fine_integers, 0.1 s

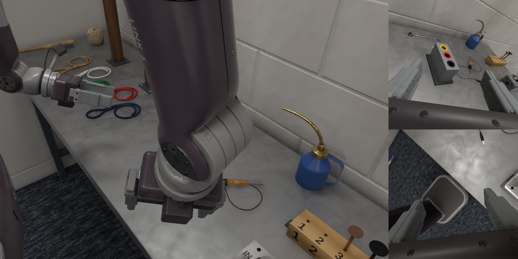R 319 -173 253, 9 42 -90, 78 -60 -20, 94. L 419 239 196, 80 -53 -29, -45 -84 31, 94. Camera 162 -419 620, 50 60 -62, 78 -63 1
31921,-17256,25343,-24988,-11667,-3775,9400,41878,23903,19578,21549,-2790,14418,9400

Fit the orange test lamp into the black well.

31961,-17115,25085,-25266,-11392,-3733,9400,42093,23193,19396,21604,-2916,14318,9400
